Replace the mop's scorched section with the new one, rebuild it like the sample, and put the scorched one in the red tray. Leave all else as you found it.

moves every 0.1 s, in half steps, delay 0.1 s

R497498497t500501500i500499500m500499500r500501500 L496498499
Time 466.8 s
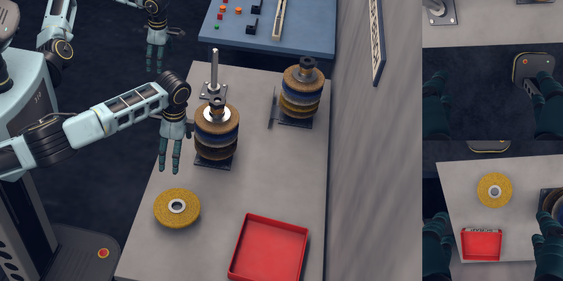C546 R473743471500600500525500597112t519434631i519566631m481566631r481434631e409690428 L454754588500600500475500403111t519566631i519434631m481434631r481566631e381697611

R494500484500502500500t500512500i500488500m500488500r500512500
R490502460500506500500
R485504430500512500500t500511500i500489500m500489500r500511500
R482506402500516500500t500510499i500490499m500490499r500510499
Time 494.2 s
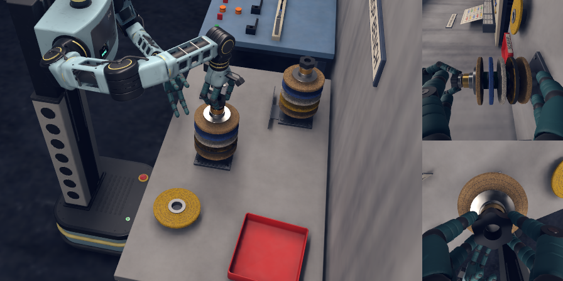C546 R503756539500600500447500415038t519473630i519527631m481526630r481473631e440702496 L473784568538505408498600505111t519566631i519434631m481434631r481566631e413782685

R500496500500364500500
R500496500500364500500t499513497r500521494e502506501
R500498500500364500500
R500498500500364500500
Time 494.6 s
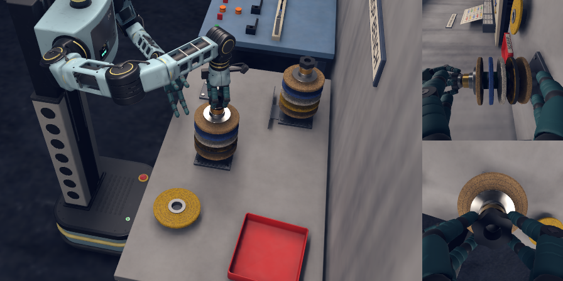C546 R503756539500600500528500404038t519473630i519527631m481526630r481473631e440704495 L473784568538505408498600505111t519566631i519434631m481434631r481566631e413782685

R500498500500364500500
R500496500500364500500
R500498500500364500500
R499498502500372500500e500504500
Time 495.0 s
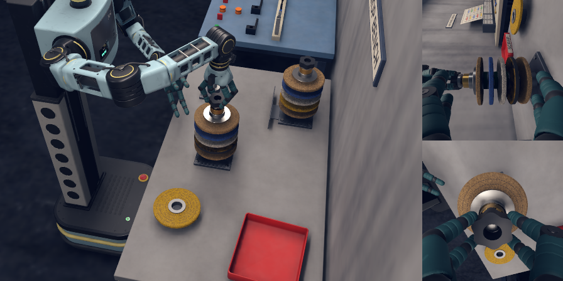C546 R503756539500600500590500456038t519473630i519527631m481526630r481473631e441706495 L473784568538505408498600505111t519566631i519434631m481434631r481566631e413782685

R498498501500410500500t499512497r501520494
hold
hold
R498498501500498500500t500508498i501486496m501488497r501513496
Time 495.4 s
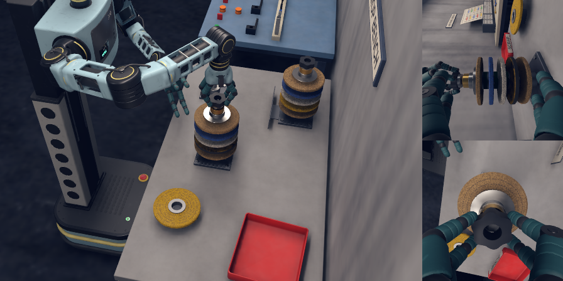C546 R503756539500600500599500514038t519473630i519527631m481526630r481473631e441707495 L473784568538505408498600505111t519566631i519434631m481434631r481566631e413782685

Ri501485496m501488497r501513496
Rt500510498i501483495m501486496r501516496
Rt499509498i501485496m501488497r501514496
Rt500503499i500495499m500496499r500505499
Rt500499500i500501500m500501500r500499500
Rt500497500i500503500m500503500r500497500
R498498501500508500500t500495500i500505500m500505500r500495500
R498498501500546500500
R498498499500590500500
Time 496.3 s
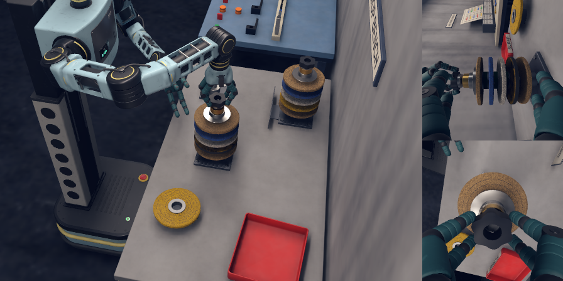C546 R503756539500600500599500514044t519470630i519530631m481529630r481470631e441707495 L473784568538505408498600505111t519566631i519434631m481434631r481566631e413782685

R498498499500622500500i500502500m500502500r500498500
R498498499501632498500m500502500
R498498499501634498500
R498500499500636500500t500499501m500502501e497486503
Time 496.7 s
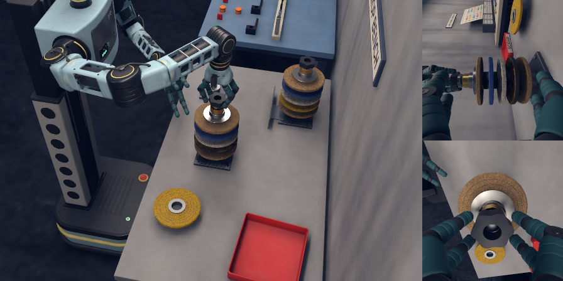C546 R503756539499600500588500453050t519467630i519533631m481532630r481467631e441706495 L473784568538505408498600505111t519566631i519434631m481434631r481566631e413782685

R498500499500636500500
R498500501500636500500i500501500
R498498501500636500500
R498498501500636500500
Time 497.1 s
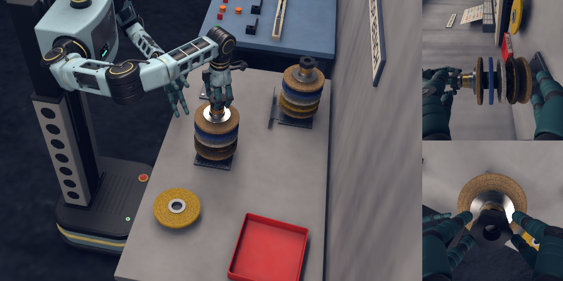C546 R503756539500600500524500403051t519466631i519533631m481534631r481467631e440704495 L473784568538505408498600505111t519566631i519434631m481434631r481566631e412782685

R498498499500636500500
R498498499498634499500e497484505
R498498501498634499500
R498498501500636500500
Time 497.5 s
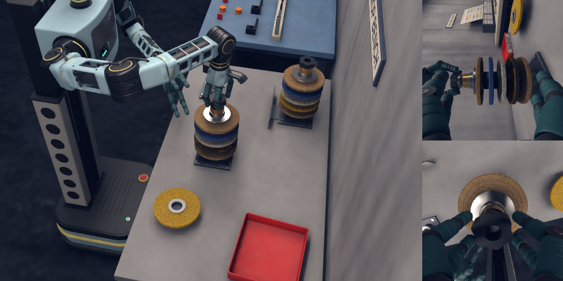C546 R503756539500600501445500417052t519466631i519534631m481534631r481467631e440702496 L473784568538505408498600505111t519566631i519434631m481434631r481566631e412782685

R498500501500636500500
R498500499500636500500
R498498499500636500500e498480508
R498498499500636500500
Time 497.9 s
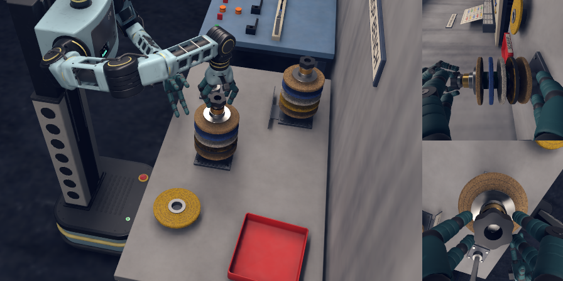C546 R503756539500600500401500485052t519466631i519534631m481534631r481467631e439700496 L473784568538505408498600505111t519566631i519434631m481434631r481566631e412782685

R496498501500636500500
R496500501500634500500
R498498501500634500500
R498498499500636500500
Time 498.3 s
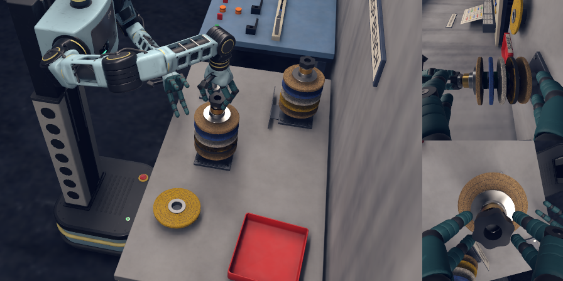C546 R503756539500600500422500563052t519466631i519534631m481534631r481467631e438696497 L473784568538505408498600505111t519566631i519434631m481434631r481566631e413781685

R498498499500636500500e498480514
R498498499500636500500
R498498501500636500500
R498498501500628500500
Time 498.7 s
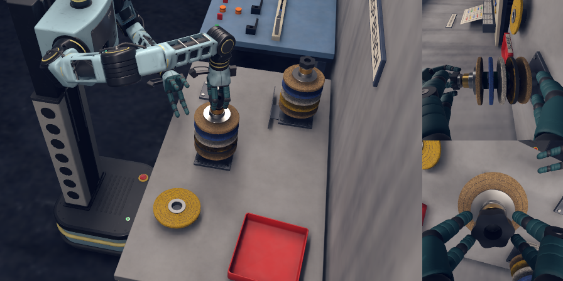C546 R503756539500600500494500600052t519466631i519534631m481534631r481467631e438693499 L473784568538505408498600505111t519566631i519434631m481434631r481566631e413782685

R498500499500588500500
R498498499500544500500
hold
hold
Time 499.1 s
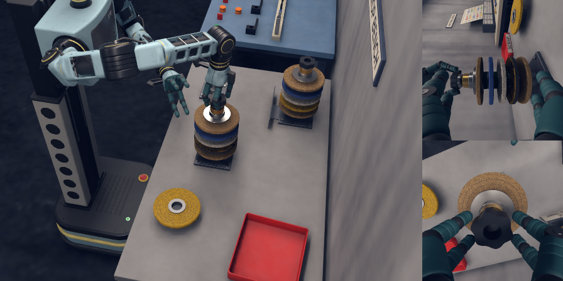C546 R503756539500600500551500586052t519466631i519534631m481534631r481467631e437691501 L473784568538505408498600505111t519566631i519434631m481434631r481566631e413782685

hold
Rt499505500i500495501m500495500r500505501
hold
Rt500505500i500495500m500495500r500505500
R498500499500492500500t500504500i500495500m500495500r500504500
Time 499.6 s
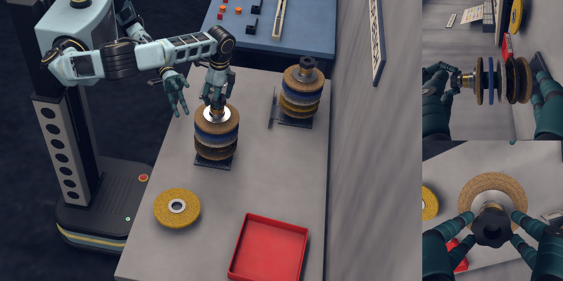C546 R503756539500600500552500586046t518469631i519531631m481532631r481470631e437691501 L473784568538505408498600505111t519566631i519434631m481434631r481566631e413782685

R498500499500454500500t500508498i500487497m500488497r500512497
R498498501500410500500t500518494i500472490m500473490r500527490
R498498501500378500500t500525490i500463483m500464484r500536483
R498498501500368500500t500520493i500468487m500470488r500531488e504516493
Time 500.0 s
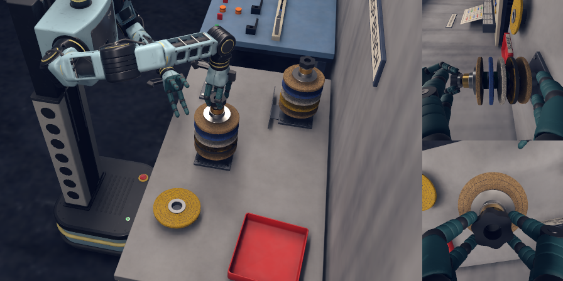C546 R503756539500600500530500595039t519473631i519528631m481527631r481474631e438692500 L473784568538505408498600505111t519566631i519434631m481434631r481566631e413782685

R498496501500366500500t499517495i500472490m500474491r500526491
R498496501500364500500t499514496i500475491m500477492r500524492
R498496499500364500500t499513496i500477492m500478493r500522493
R498496499500364500500t499513497i500478493m500480494r500521494
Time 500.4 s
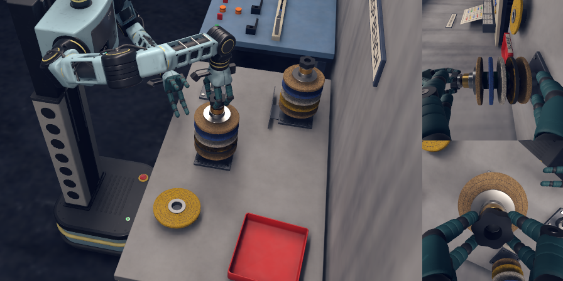C546 R503756539500600500451500587037t519474630i519527631m481526630r481474630e438695498 L473784568538505408498600505111t519566631i519434631m481434631r481566631e412782685

R498496499500364500500t499512497i500479493r500520494
R498496499500364500500i500479494m500481494r500519494e503512497
R498498499500364500500t499511497i500480494
R498498499501364498500m500482494r500518494
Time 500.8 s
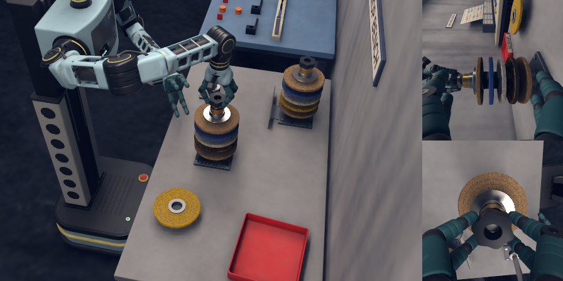C546 R503756539500600500402500522038t519473630i519527631m481527631r481474630e439698497 L473784568538505408498600505111t519566631i519434631m481434631r481566631e412782685

R498498499501364498500
R498498499500364500500
R498498499500364500500r500518495
R498498499500364500500e502508499
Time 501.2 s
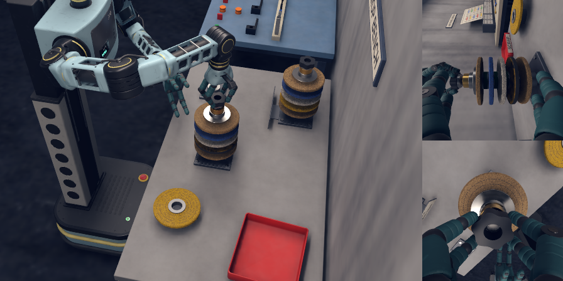C546 R503755539500600500418500443038t519473630i519527631m481527631r481474630e439701496 L473784568538505408498600505111t519566631i519434631m481434631r481566631e412782685

R498498499500364500500m500481494
R498498499500366500500
R500498500500366500500
R500498500501364498500t500512497i501479493r501519494
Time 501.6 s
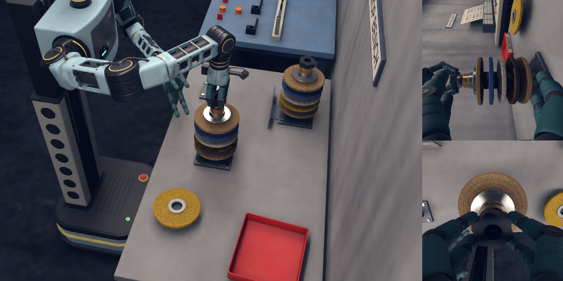C546 R503755539499600500487500401038t519473630i519527631m481527631r481474631e440703496 L473784568538505408498600505111t519566631i519434631m481434631r481566631e413781685

R500498500500364500500
R500498500500364500500
R500496500500364500500e502506501
R500498500500364500500
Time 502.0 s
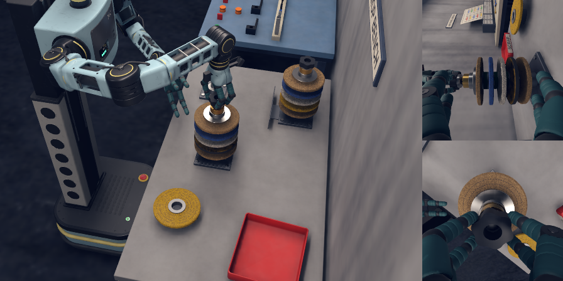C546 R503755539500600500564500424038t519473630i519527631m481527630r481474631e440706495 L473784568538505408498600505111t519566631i519434631m481434631r481566631e413781685

R500496500500364500500
R499498502500372500500
R499498502500410500500
hold
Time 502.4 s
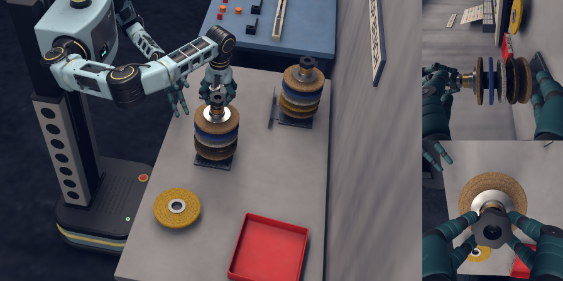C546 R503755539500600500600500495038t519473630i519527631m481526630r481474631e441707495 L473784568538505408498600505111t519566631i519434631m481434631r481566631e413782685

R498498501500486500500
hold
Ri501479494m501481495r501520494
Rt499508498i501487496m501488497r501513496
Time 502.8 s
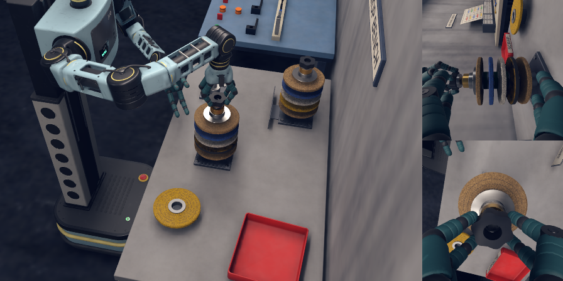C546 R503755539500600500599501516038t519473630i519527631m481526630r481474631e441707495 L473784568538505408498600505111t519566631i519434631m481434631r481566631e413782685

Rt500503499i500495499m500496499r500504499
Rt500499500i500501500m500501500r500499500
Rt500497500i500503500m500503500r500497500
R499498502500508500500t500495500i500505500m500505500r500495500
R499498502500546500500t500494500i500506500m500506500r500494500
R498498501500590500500r500494500e501490504
R498498499500622500500t499498500i500502500r500496500
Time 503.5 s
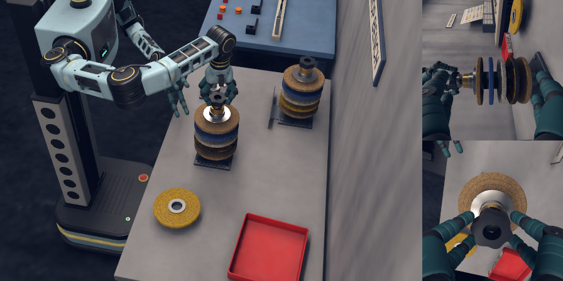C546 R503755539499600500600501508048t519468630i519532631m481531631r481469631e441707495 L473784568538505408498600505111t519566631i519434631m481434631r481566631e413782685

R496498499501634498500t499500500r500499500
R498498499501636498500t499500501
R498500501501636498500t500500501e498488501
R498500501500636500500
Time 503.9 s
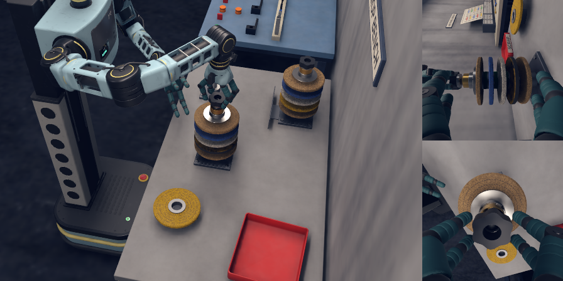C546 R503755539500600500577500436052t518466630i519534631m481534631r481466631e440706495 L473784568538505408498600505111t519566631i519434631m481434631r481566631e413782685

R498500501500636500500
R498498499500636500500
R496498499500634500500
R496498499500634500500e498484506
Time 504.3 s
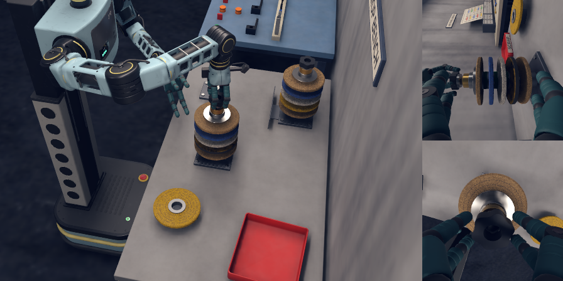C546 R503755539500600500504500400052t519466631i519534631m481534631r481466631e440704495 L473784568538505408498600505111t519566631i519434631m481434631r481566631e413781685

R498498501500636500500
R498498501500636500500
R498498501500636500500
R498498499500636500500
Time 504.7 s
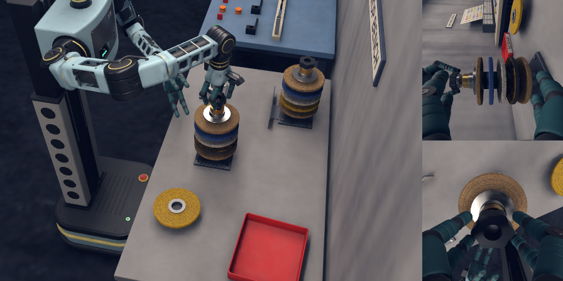C546 R503755539500600501429500430052t519466631i519534631m481534631r481466631e439701496 L473784568538505408498600505111t519566631i519434631m481434631r481566631e412782685

R498500499500636500500e498482508
R498498499500636500500
R498498501498634499500
R498498501500634500500
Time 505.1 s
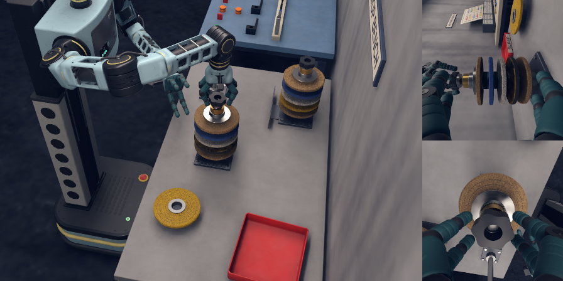C546 R503755539500600500400500506052t519466631i519534631m481534631r481466631e439698497 L473784568538505408498600505111t519566631i519434631m481434631r481566631e413782685

R498500501500636500500
R498500499500636500500
R498498499500636500500e499480512
R498498499500636500500
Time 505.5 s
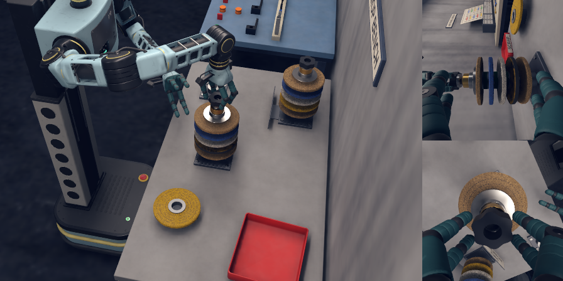C546 R503755539500600500437500578052t519466631i519534631m481534631r481466631e438696498 L473784568538505408498600505111t519566631i519434631m481434631r481566631e413782685

R498498499500636500500
R498498499500636500500
R498498499500628500500
R498498501500588500500
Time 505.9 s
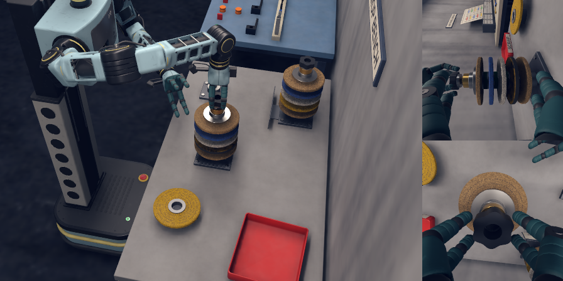C546 R503755539500600499515501599052t519466631i519534631m481534631r481466631e438692500 L473784568538505408498600505111t519566631i519434631m481434631r481566631e413781685

R498498501500544500500
hold
hold
hold
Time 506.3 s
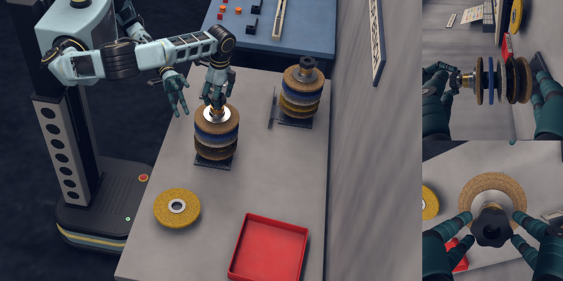C546 R503755539500600499552501585052t519466631i519534631m481534631r481466631e438691501 L473784568538505408498600505111t519566631i519434631m481434631r481566631e413781685

Rt500506500i500494501m500494501r500506501
Rt500503499i500496500m500496500r500504500
Rt500513497i500481496m500480496r500519496
R498500499500492500500t500505500i500495500m500495500r500505500
R498500499500456500500t500499500i500501500m500500501r500499500
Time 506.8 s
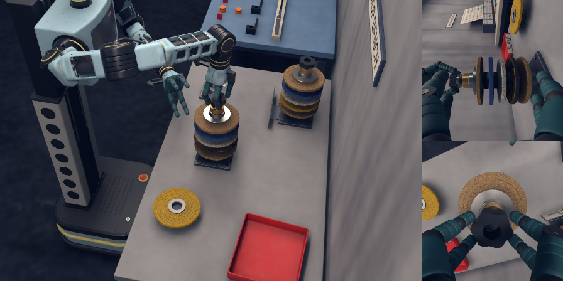C546 R503755539500600499552501586042t519470630i519529631m481528631r481471631e438691501 L473784568538505408498600505111t519566631i519434631m481434631r481566631e413781685

R498498499500412500500t500510498i500483496m500484496r500517496
R498498499500382500500t500522492i500465485m500466486r500535486e502514492
R498498499500370500500t500530488i500455476m500456476r500545477
R498498499500368500500m500458477r500543477
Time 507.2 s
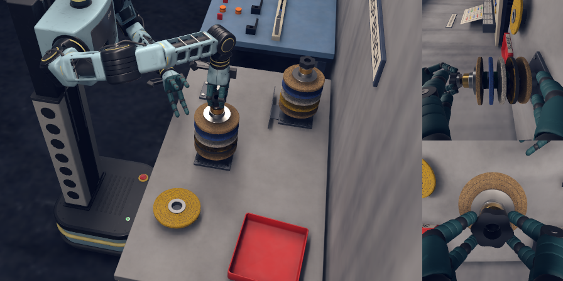C546 R503755539500600500512501599038t519473630i519527631m481526631r481473631e438693500 L473784568538505408498600505111t519566631i519434631m481434631r481566631e413781685

R496498499500366500500
R496496499500366500500
R496496499500366500500
R498496499500368500500e505514497
